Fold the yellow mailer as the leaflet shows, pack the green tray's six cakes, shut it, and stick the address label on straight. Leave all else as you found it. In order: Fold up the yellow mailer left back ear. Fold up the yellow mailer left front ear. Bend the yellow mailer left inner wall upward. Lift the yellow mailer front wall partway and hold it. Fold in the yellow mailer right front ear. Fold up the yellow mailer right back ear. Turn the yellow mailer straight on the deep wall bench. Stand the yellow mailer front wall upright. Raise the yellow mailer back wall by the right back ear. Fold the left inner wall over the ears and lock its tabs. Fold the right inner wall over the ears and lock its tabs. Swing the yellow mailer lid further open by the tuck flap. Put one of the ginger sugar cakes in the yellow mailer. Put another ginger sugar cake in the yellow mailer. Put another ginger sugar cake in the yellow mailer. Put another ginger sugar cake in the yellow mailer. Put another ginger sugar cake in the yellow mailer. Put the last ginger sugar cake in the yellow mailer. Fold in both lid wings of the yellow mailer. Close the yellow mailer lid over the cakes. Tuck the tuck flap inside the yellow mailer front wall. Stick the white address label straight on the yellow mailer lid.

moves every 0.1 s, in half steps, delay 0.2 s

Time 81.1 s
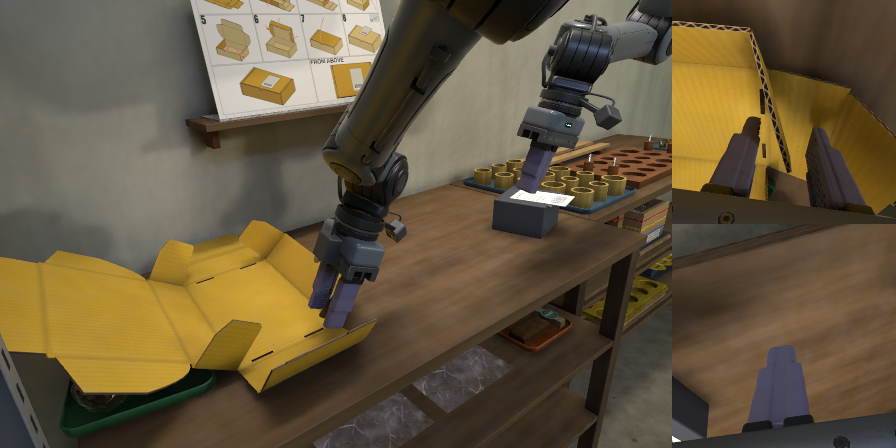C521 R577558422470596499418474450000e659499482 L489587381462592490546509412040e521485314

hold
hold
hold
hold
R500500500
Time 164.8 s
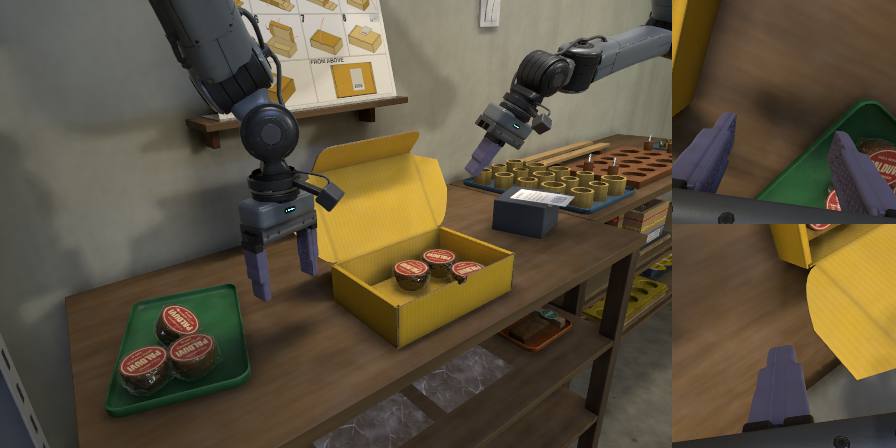C521 R564558459446584506422452461000e677499490 L474574382500600500435500424078e464451331

L401512456500448500500
L410530457500448500500
L424546465500452500500e485514528
L455534481500472500500e489512524
L483510496499492503500
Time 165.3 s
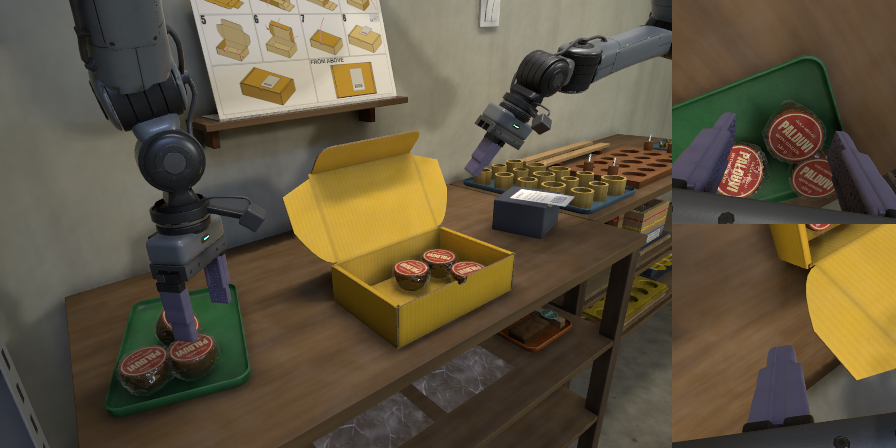C521 R564558459446584506422452461000e677499490 L448579369501600500480500402078e465448328

L502502496
hold
hold
hold
hold
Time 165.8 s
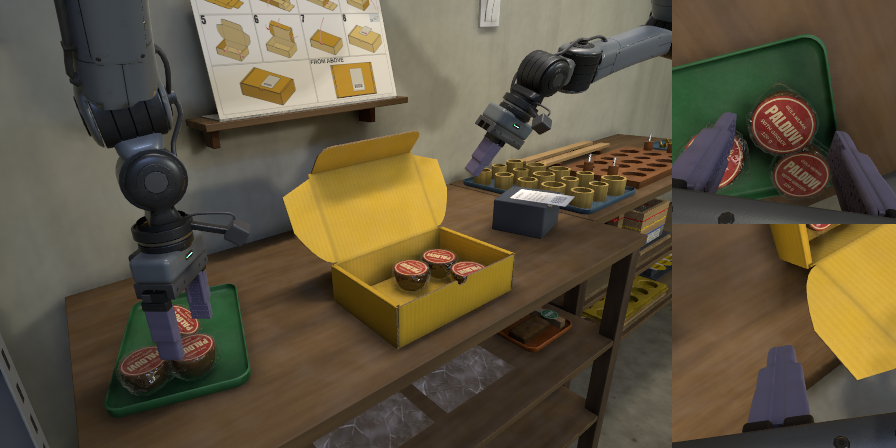C521 R564558459446584506422452461000e677498490 L444582367500600500488500401078e464450331

L501500502
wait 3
L503524501
L504548502
L502548503
L500534500
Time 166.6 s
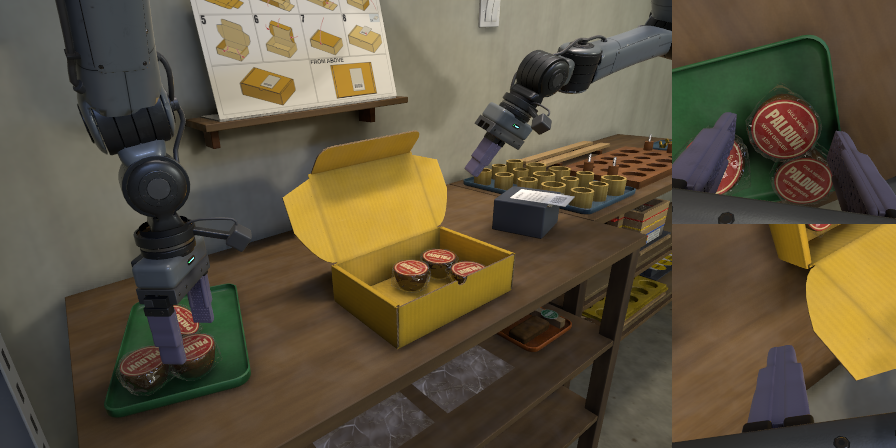C521 R564558459446584506422452461000e677498490 L445586368500600500487500401078e463451332

L498518497
L499508498500500500497
L500504500
hold
L500500500
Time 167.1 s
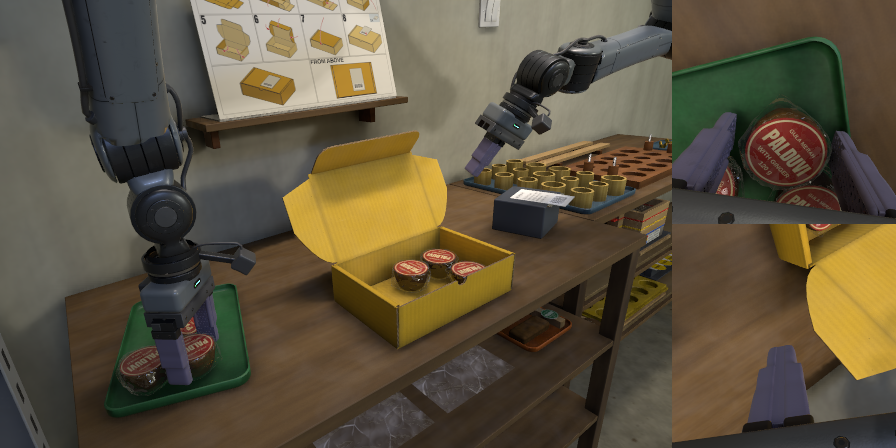C521 R564558459446584506422452461000e677498490 L445593368500600500487500401078e462456337

hold
hold
hold
hold
L500500500500500500497
hold
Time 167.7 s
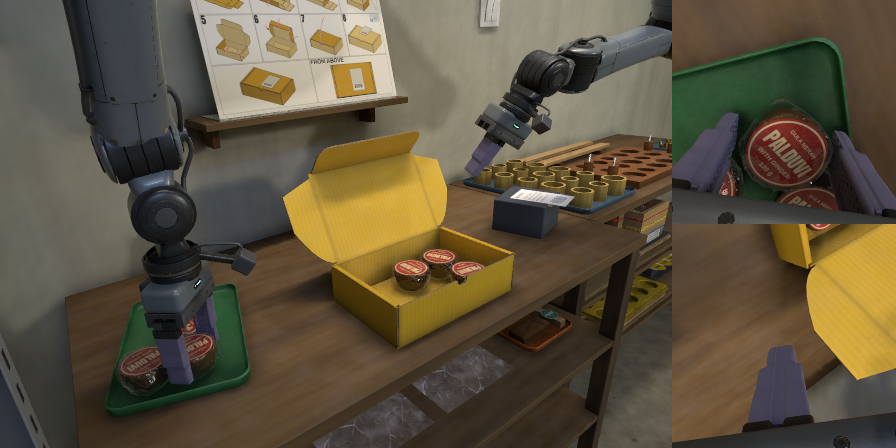C521 R564558459446584506422452461000e677498490 L445593368500600500487500401075e462457337

L500500500500500500497
hold
L500500500500500500497
hold
L500500500500500500497
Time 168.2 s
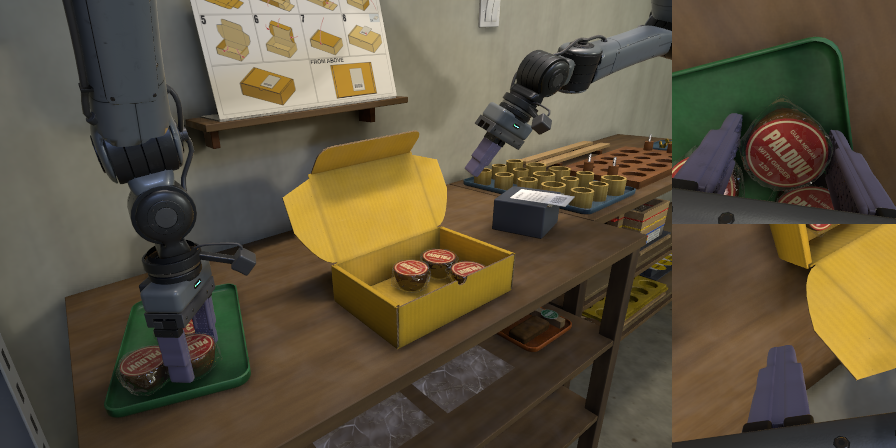C521 R564558459446584506422452461000e677498490 L445593368500600500487500401066e462457337

hold
L500500500500500500497
hold
L500500500500500500497
hold
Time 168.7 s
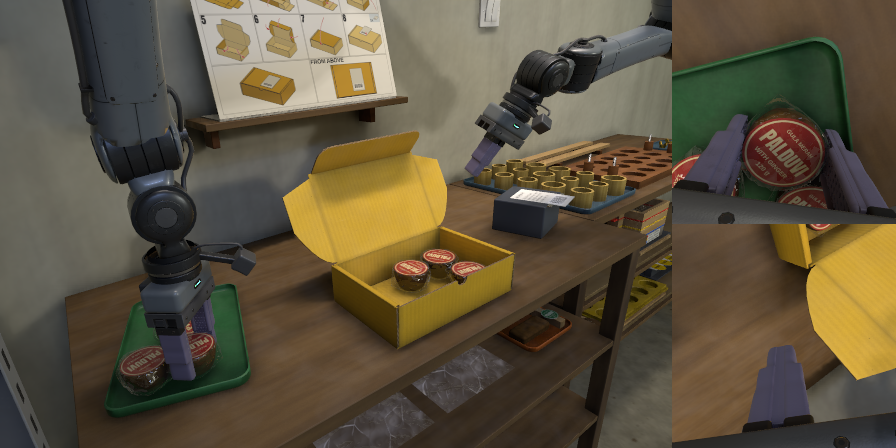C521 R564558459446584506422452461000e677498490 L445593368500600500487500401060e462457337

L500490500500500500497
L500446500
L504402500500502500500
L533406503500516500500
L569438509500532500500
L599470516502544499500
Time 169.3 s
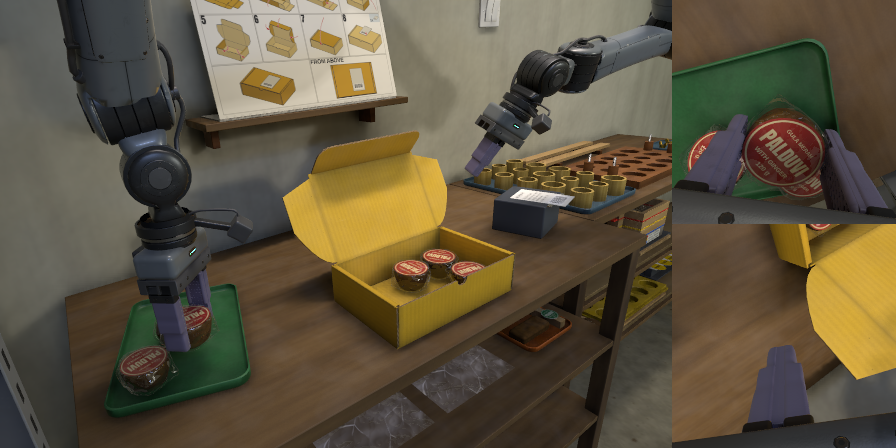C521 R564558459446584506422452461000e677498490 L446579368499600500485500401060e464450330

L611486515500552500500
L616492512499554498500
L616492515499554498500
L617492517500554500500
L615494518502554499500
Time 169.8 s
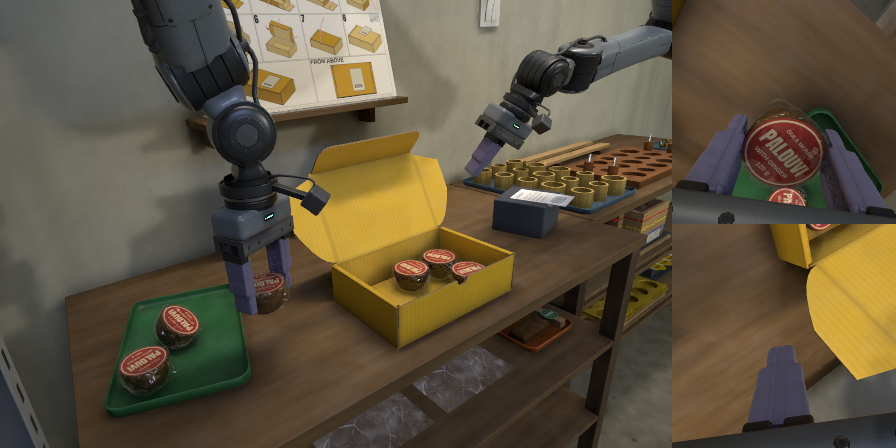C521 R564558459446584506422452461000e677499490 L474572372500600500444500417060e468445323

L611496530501554497500
L605500543499554498500e470550566
L601502555500554500500e467564591
L598504562500554500500e469574612
L599504561500554500500e481584632
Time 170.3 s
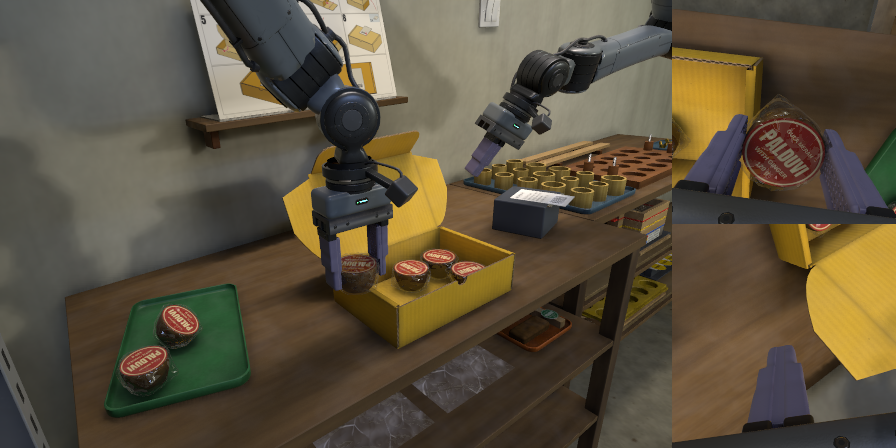C521 R564558459446584506422452461000e677498490 L504571381500600500410500457060e464453331

L599504563500554500500e497588650
L599506563499552498500e518588664
L591506559499548498500e536580659
L557502538500530500500e530548601
L519498512500510500500
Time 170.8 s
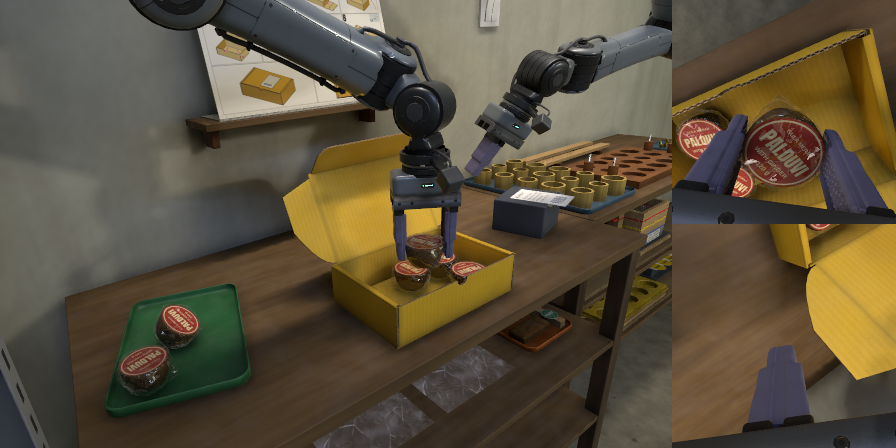C521 R564558459446584506422452461000e677498490 L531573398500600500400500506060e461476369

L498498497500502500500
hold
L501500502
hold
hold
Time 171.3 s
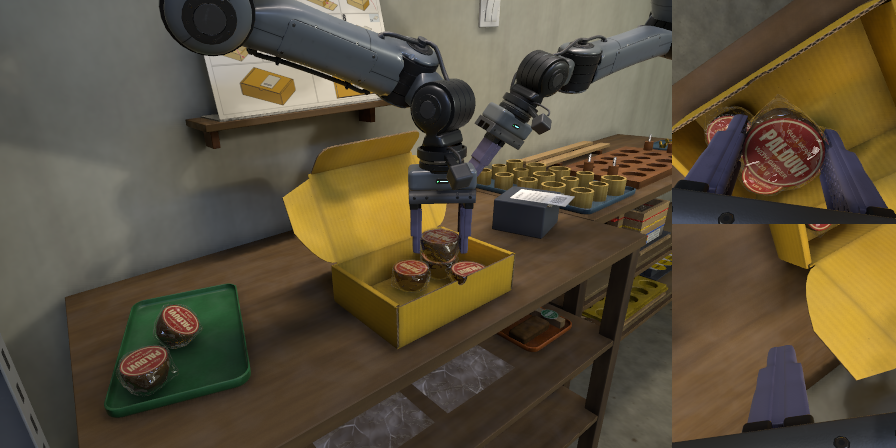C521 R564558459446584506422452461000e677498490 L535573401500600500401500515060e465482381

L499528498
L502558499
L501568497e510516489
L500564500
L498552501
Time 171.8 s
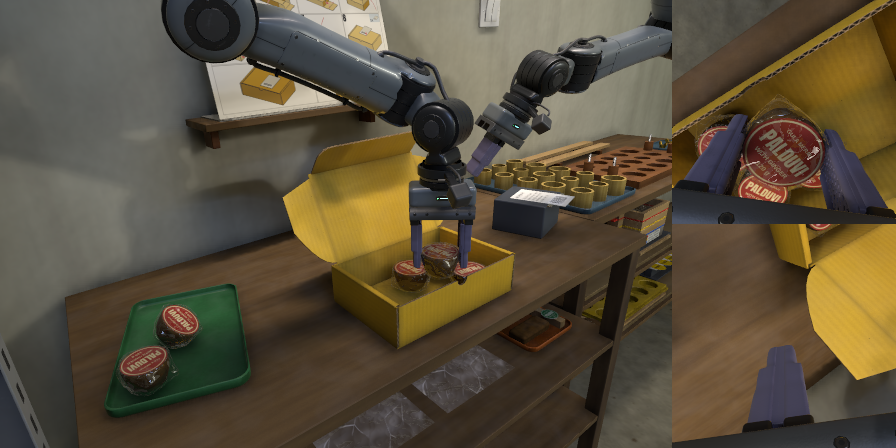C521 R564558459446584506422452461000e677498490 L536581401500600500401500515060e466484379

L502538499
L500524500
L500514500500500500506
hold
hold
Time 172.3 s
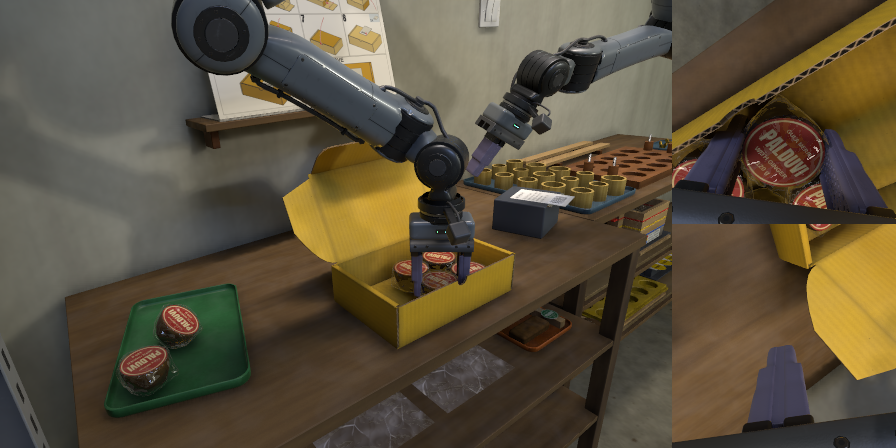C521 R564558459446584506422452461000e677498490 L535592401500600500401500515060e468487379

hold
hold
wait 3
L498470501
L500436500e486480500
L500396500e482472513
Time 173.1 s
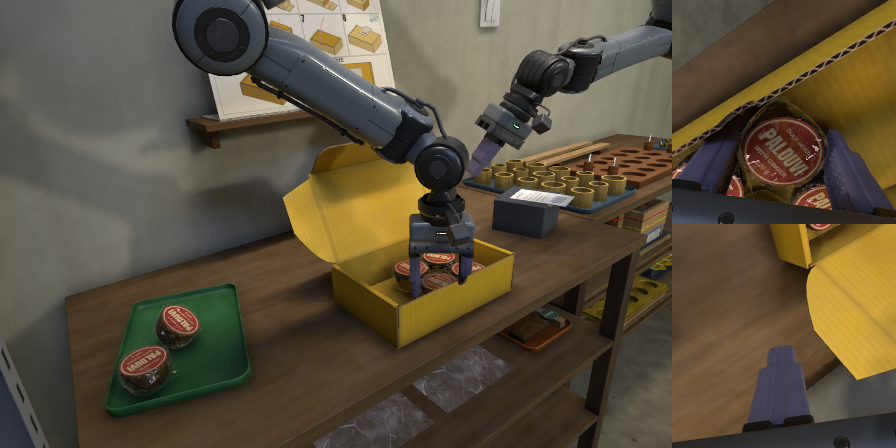C521 R564558459446584506422452461000e677498490 L536593401500600500401500515066e468488379

L494378494500500500512e481464519
L455420474500492500500
L418480448498482501500
L401508432498478501500
L400512435500478500500
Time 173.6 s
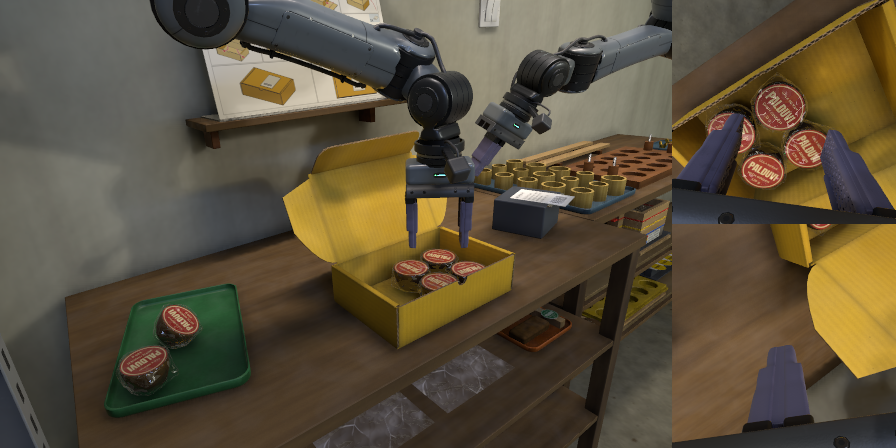C521 R565558460446584506422452461000e677498490 L532569399501600501401500513066e462478375

L401512439500480500500
L401510439500480500500
L398510443501478502500
L395508450501478502500
L391508465502480499500
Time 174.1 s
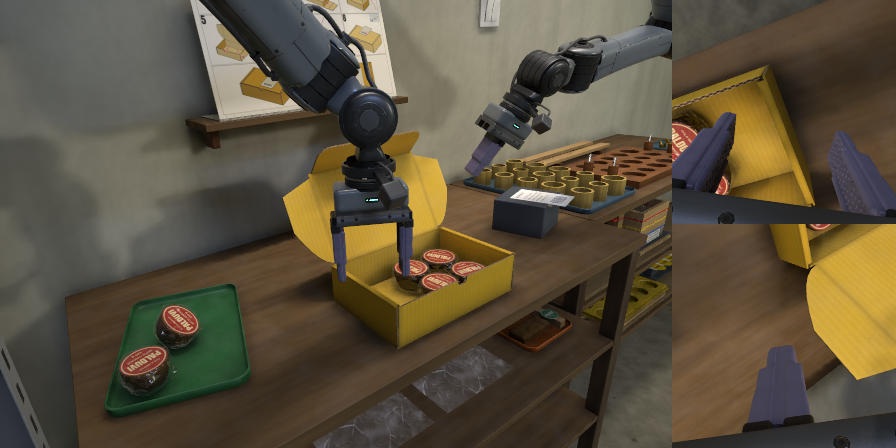C521 R564558459446584506422452461000e677498490 L505572381500600499400500493078e463456335

L385506478502480499500
L383504483500478500500
L385504482498478501500
L385506482498480501500
L384506481500480500500
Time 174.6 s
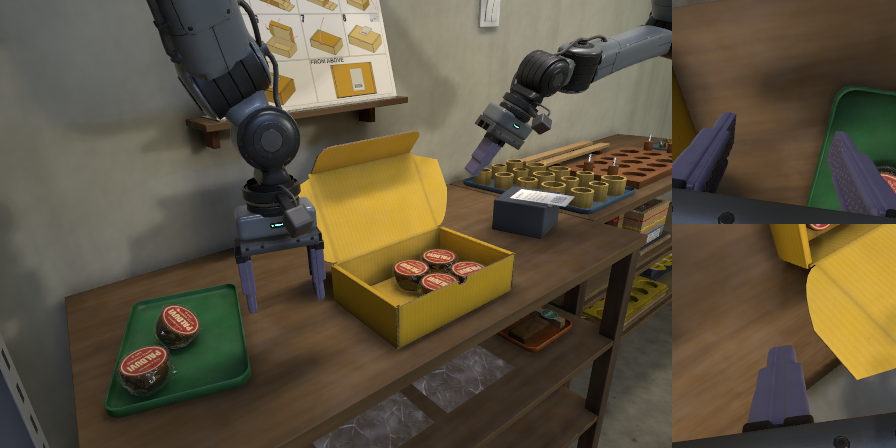C521 R564558459446584506422452461000e677498490 L474574371500600500404501473078e468446323

L384504481500478500500
L386508480500478500500
L396530478501480502500
L411546475499480503500e476530548
L449534482498488501500
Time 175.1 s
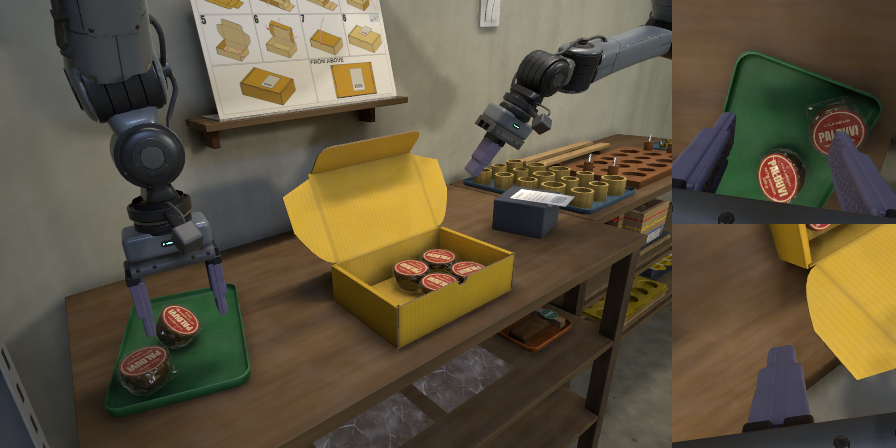C521 R564558459446584506422452461000e677498490 L443576366501600500411501454078e466447326

hold
hold
hold
hold
hold
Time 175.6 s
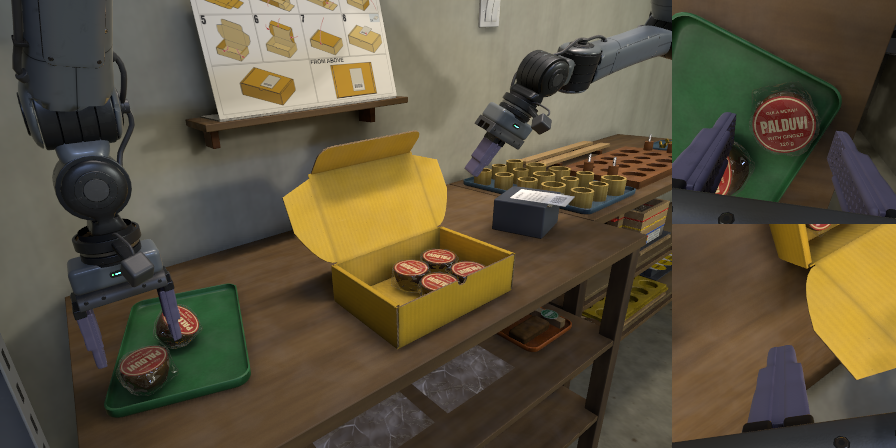C521 R564558459446584506422452461000e677498490 L430582362500600500416500446078e463451333

L501526502
L501550502
L504548502
L502534499
L499520498
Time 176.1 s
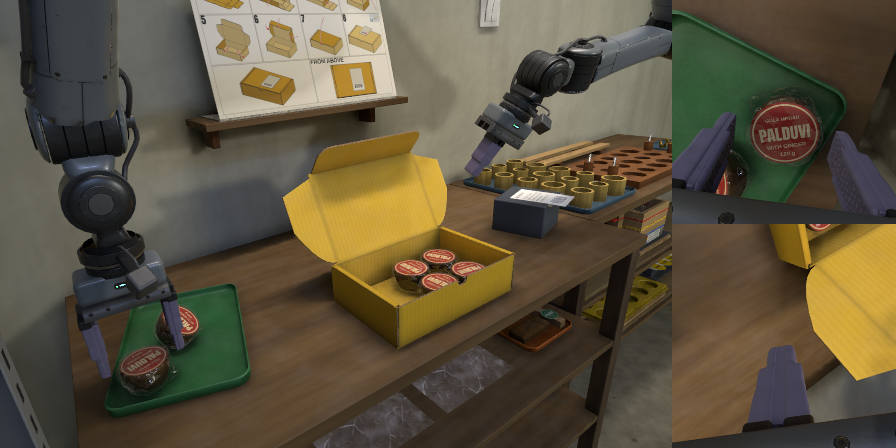C521 R564558459446584506422452461000e677499490 L431588362500600500416500446078e462454336

L500510500500498500497
hold
hold
hold
L498500501500500500497
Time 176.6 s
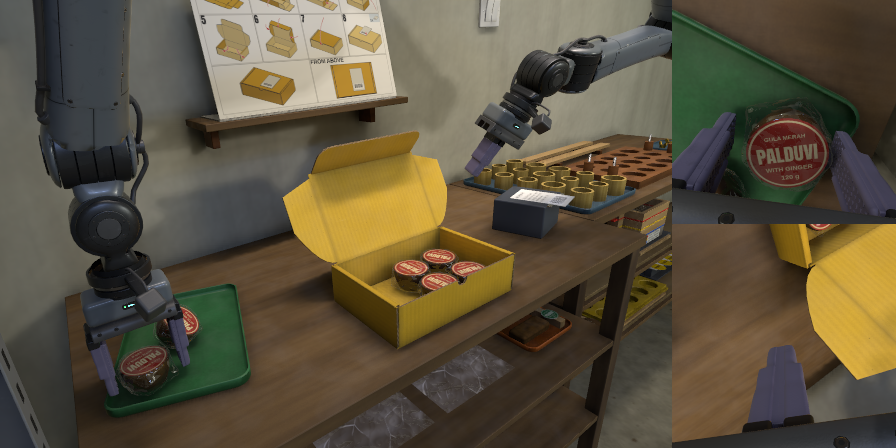C521 R564558459446584506422452461000e677498490 L431593362500600500416500445078e461458339

hold
L500500500500500500497
hold
L500500500500500500497
hold
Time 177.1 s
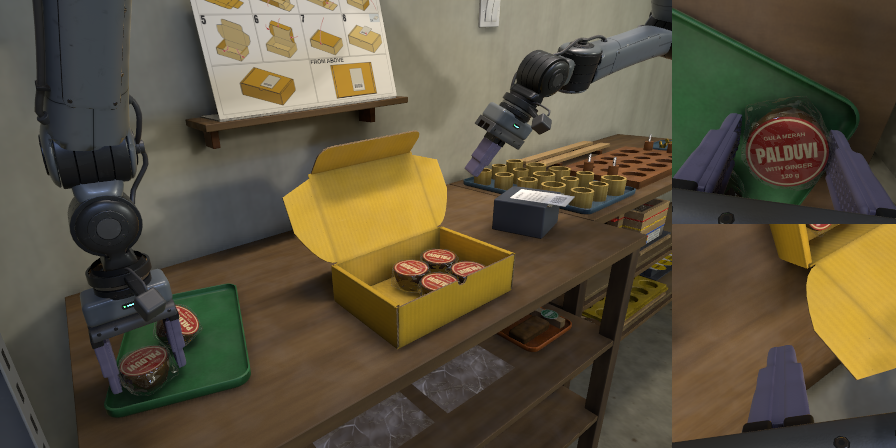C521 R564558459446584506422452461000e677498490 L431593362500600500416500445069e461458339

L500500500500500500497
hold
L500500500500500500497
hold
L500500500500500500497
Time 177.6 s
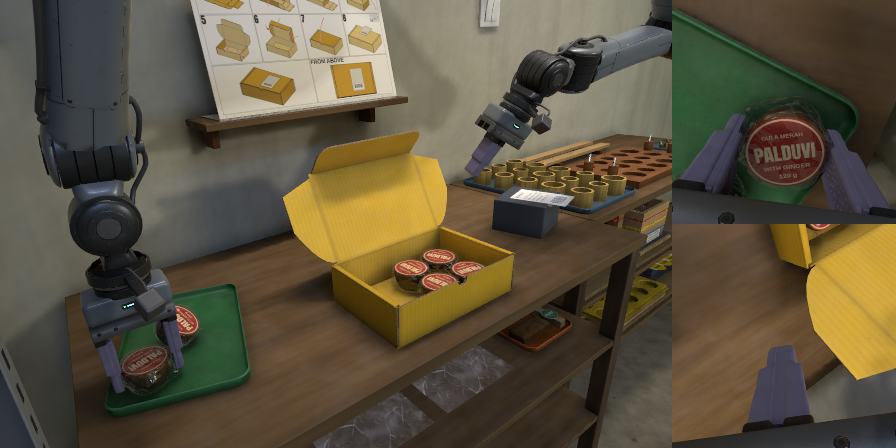C521 R564558459446584506422452461000e677498490 L431593362500600500416500445063e461458339

hold
L500490500500500500497
L500446500
L506404501500502500497
L533408515500510500500
L570438532500518500500
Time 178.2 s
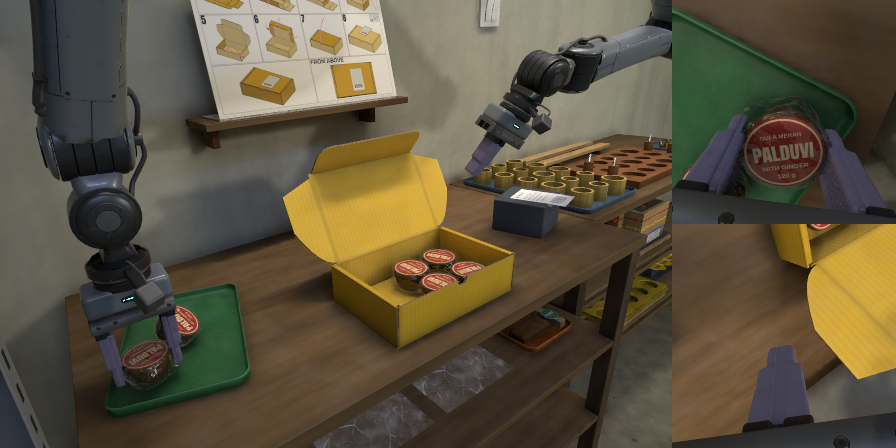C521 R565558459446584506422452461000e677498490 L431588363500600500416500445060e462455336

L598468547500524500500
L609486550500528500500
L612492550499528498500
L615494551499528498500
L613494552502528499500
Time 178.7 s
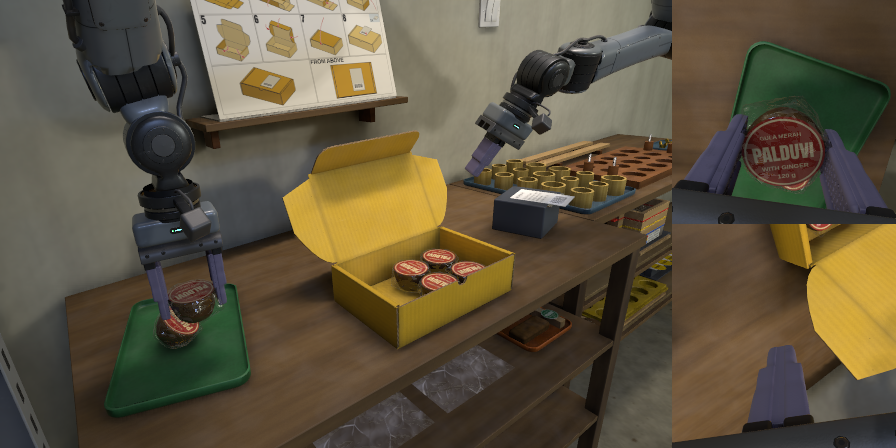C521 R564558459446584506422452461000e677498490 L450573371499600500408499461060e466446326

L613494552502528499500
L609494554500528500500e477526550
L609496557499528498500e473534569
L603500563500528500500e473544585
L604506565499528498500e477556602
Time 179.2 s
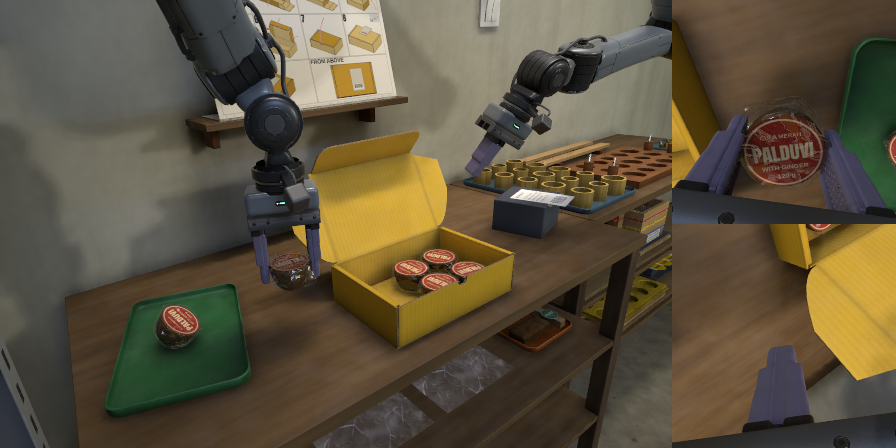C521 R564558459446584506422452461000e677499490 L478571384500600500401500484060e463451333

L603508570501528497500e484560618
L595508568502526499500
L559504541500516500500
hold
hold
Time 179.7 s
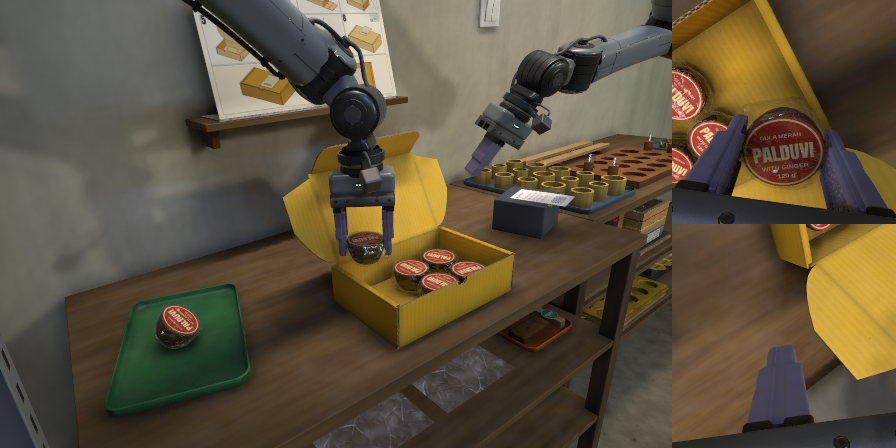C521 R564558459446584506422452461000e677498490 L509573404500600500401500513060e457466362

hold
hold
hold
L500528500
L502558499
